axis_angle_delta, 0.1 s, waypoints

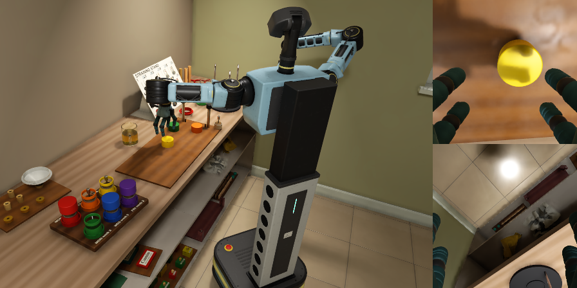R 395 -264 284, 0 0 -100, 0 100 0, 112, tips 19 -66 131, 19 66 131, -19 66 131, -19 -66 131. L 427 385 112, -1 1 -100, 57 -82 -1, 70, tips 19 43 131, 19 -43 131, -19 -43 131, -19 43 131. Base. Camera -990 841 927, 76 -40 -51, -43 -90 6

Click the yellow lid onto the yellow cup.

right position: 0.0 0.1 0.0; rotation: 0.88 -0.47 0.04 0.1
left position: 1.3 -1.6 -4.6; rotation: -0.29 -0.96 -0.02 0.6; gripper: 7.1; thumb: 0.0 0.0 0.0; index: 0.0 0.0 0.0; middle: 0.0 0.1 0.0; ring: 0.0 0.0 0.0
base: 0.0 0.0 0.0
